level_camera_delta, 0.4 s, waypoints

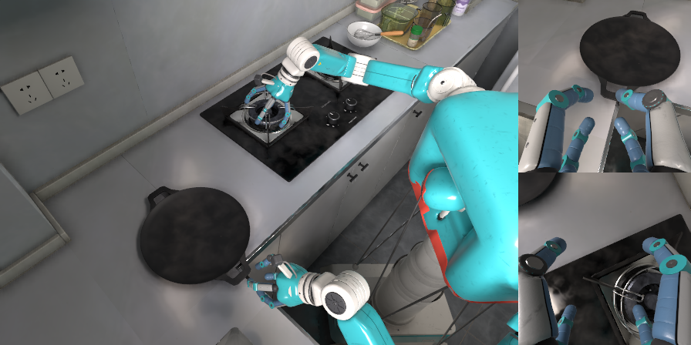R 29 742 817, -46 88 -11, 32 28 90, 113, tips 0 -63 123, 63 0 123, 0 63 123, -63 0 123. L 16 771 301, -71 61 37, -6 -56 82, 40, tips 0 27 123, 27 0 123, 0 -27 123, -27 0 123. Camera 884, 1 79 62, 100 -2 0

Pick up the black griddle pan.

R529514637496540473501t500499501i500500500m500500500r500500500 L486553536500493500501t500500499i500500500m500500500r500500500
